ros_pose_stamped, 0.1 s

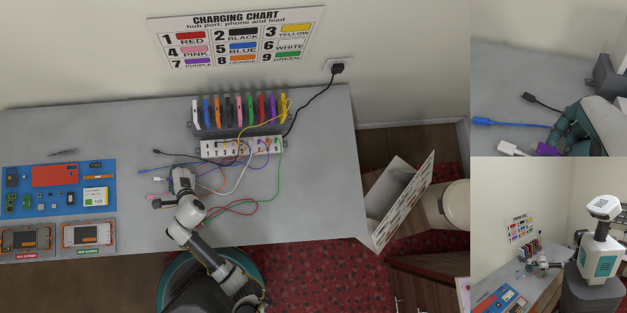R 457 -310 848, 37 29 -88, 66 -75 3, 1, tips 17 35 106, 19 58 108, 7 45 63, -10 43 56, -22 42 51. Base. Camera 197 -388 2091, 13 -11 -99, -70 -71 -1
pose: {position: {x: 0.4569, y: -0.3099, z: 0.8478}, orientation: {x: -0.905, y: -0.348, z: -0.233, w: 0.072}}
gripper: {position: 0.0011}
thumb: {thumb_x: 0.0171, thumb_y: 0.0351, thumb_z: 0.1061}
index: {index_x: 0.0185, index_y: 0.0576, index_z: 0.1079}
middle: {middle_x: 0.0066, middle_y: 0.0449, middle_z: 0.0628}
ring: {ring_x: -0.0099, ring_y: 0.0429, ring_z: 0.0561}
little: {little_x: -0.0216, little_y: 0.0415, little_z: 0.0513}
base: {forward: 0.0000, left: 0.0000, turn_left: 0.000}

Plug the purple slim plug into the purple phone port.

pose: {position: {x: 0.4567, y: -0.3094, z: 0.8543}, orientation: {x: -0.905, y: -0.348, z: -0.233, w: 0.072}}
gripper: {position: 0.0000}
thumb: {thumb_x: 0.0187, thumb_y: 0.0411, thumb_z: 0.1031}
index: {index_x: 0.0198, index_y: 0.0522, index_z: 0.1049}
middle: {middle_x: 0.0066, middle_y: 0.0450, middle_z: 0.0627}
ring: {ring_x: -0.0098, ring_y: 0.0427, ring_z: 0.0559}
little: {little_x: -0.0212, little_y: 0.0410, little_z: 0.0518}
base: {forward: 0.0002, left: 0.0002, turn_left: 0.000}
